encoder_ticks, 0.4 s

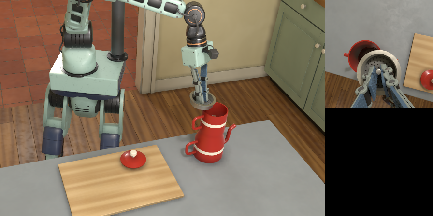R joints -12 36 73 95 -48 65 -139, 308 481 247, 19 21 -96, 81 -59 3, 11. Torso joints 368. Camera 1542 387 1094, -80 -2 -59, -8 99 7
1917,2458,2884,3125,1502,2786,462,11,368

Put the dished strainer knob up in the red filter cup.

1799,2517,2820,3027,1464,2820,473,0,368
